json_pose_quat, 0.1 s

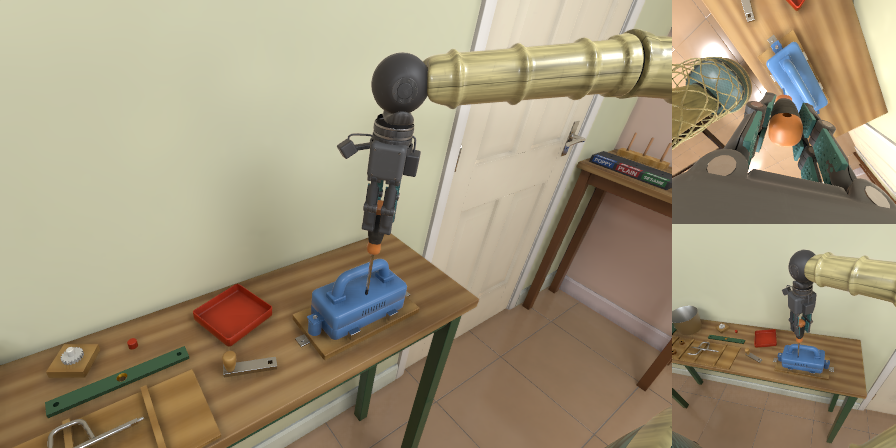R 612 -253 1151, 0 1 -100, 61 -79 -1, 33. Base. Camera 191 196 1514, 65 -54 -53, -60 -80 7
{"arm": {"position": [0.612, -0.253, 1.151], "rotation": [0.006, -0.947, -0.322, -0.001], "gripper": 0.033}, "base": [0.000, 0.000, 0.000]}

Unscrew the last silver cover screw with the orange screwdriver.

{"arm": {"position": [0.613, -0.229, 1.151], "rotation": [0.010, -0.994, -0.111, 0.001], "gripper": 0.000}}
